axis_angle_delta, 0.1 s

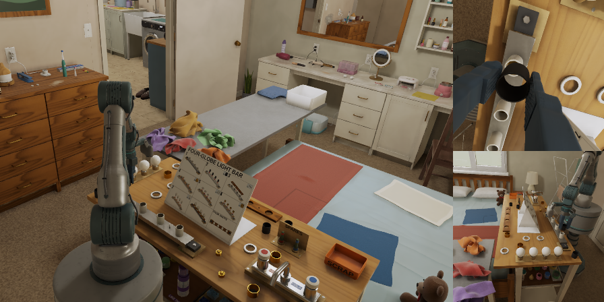R 393 393 933, 1 1 -100, 100 0 1, 36. Base. Camera -487 -788 1863, 72 52 -46, 62 -78 7

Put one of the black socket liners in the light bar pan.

position: -1.1 -0.3 -0.2; rotation: -0.46 0.89 -0.04 0.5; gripper: 3.0
base: 0.0 0.0 0.0
